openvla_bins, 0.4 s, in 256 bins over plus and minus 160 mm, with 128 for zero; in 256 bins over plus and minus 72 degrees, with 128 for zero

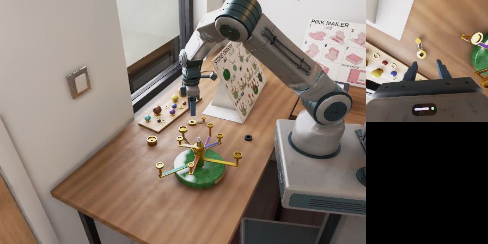R 36 -53 1222, 3 82 58, 13 57 -81, 50. Base. Camera 758, -3 -81 -58

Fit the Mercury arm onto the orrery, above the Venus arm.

129 128 143 129 135 132 115 128 128 128
